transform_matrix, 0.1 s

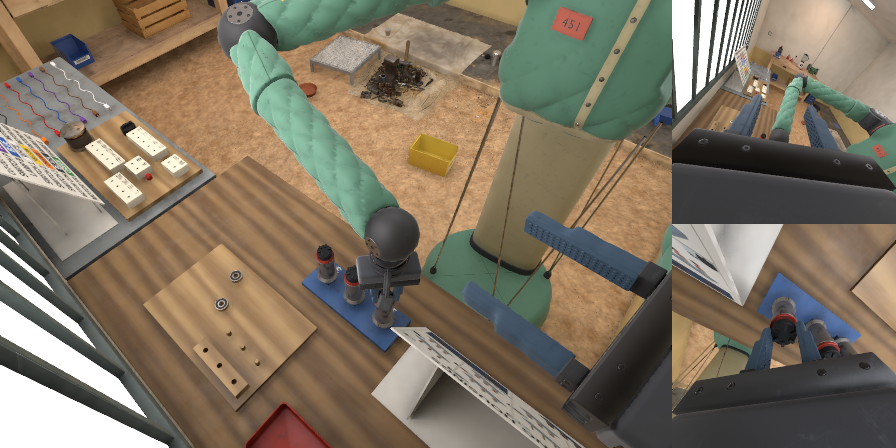R 686 -91 145, 0 0 -100, 68 -73 0, 32. L 839 93 637, -18 -98 -10, -95 15 26, 60. Base. Camera 1029 100 888, -45 -41 -79, -62 78 -5
right matrix: 0.732 0.681 0.004 0.686 0.681 -0.732 0.000 -0.091 0.002 0.003 -1.000 0.145; gripper: 0.032
left matrix: 0.242 -0.953 -0.182 0.839 -0.141 0.151 -0.978 0.093 0.960 0.263 -0.098 0.637; gripper: 0.060
base: 0.000 0.000 0.000

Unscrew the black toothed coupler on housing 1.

right matrix: 0.523 0.852 -0.006 0.686 0.852 -0.523 0.000 -0.091 -0.003 -0.005 -1.000 0.144; gripper: 0.047
